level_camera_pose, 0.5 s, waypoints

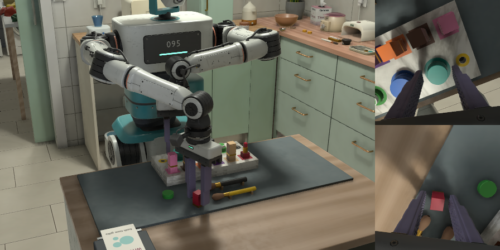R 22 662 1118, 0 100 0, -67 0 74, 43. L -33 631 1347, 0 100 0, -99 0 -11, 55. Base. Camera 698, 0 38 93, 100 1 0
R505666529500600500433500574043 L492658587500600500401500489055 B500500500

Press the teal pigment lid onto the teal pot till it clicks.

R505666530 L495653588
